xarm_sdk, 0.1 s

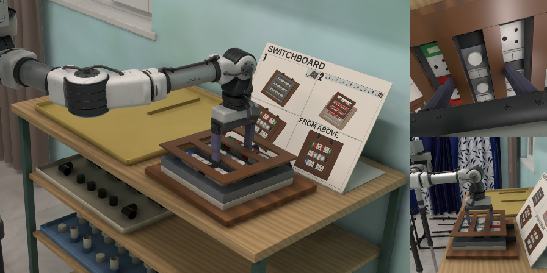R 603 -472 101, 0 1 -100, -99 11 0, 93. Base. Camera -545 -1455 818, 66 62 -41, 70 -71 5
arm.set_servo_cartesian([603.3, -471.6, 101.0, -180.0, 0.6, -96.3])
arm.set_gripper_position(721)
base.move(0.0, 0.0, 0.0)

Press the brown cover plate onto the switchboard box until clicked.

arm.set_servo_cartesian([603.3, -471.6, 93.8, -180.0, 0.6, -96.1])
arm.set_gripper_position(645)
base.move(0.1, 0.0, 0.0)
